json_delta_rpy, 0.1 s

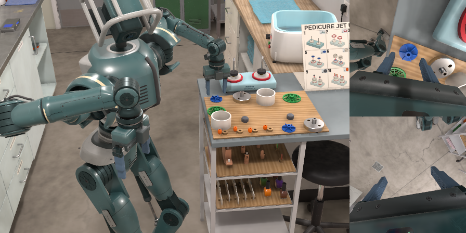R 299 -376 291, 0 0 -100, 0 100 0, 110. L 181 461 53, 0 0 -100, 79 62 0, 62. Base. Camera 873 -1181 1040, -41 74 -53, 89 46 -4

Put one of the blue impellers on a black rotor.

{"left": {"position": {"x": 0.1, "y": 0.9, "z": -8.2}}}
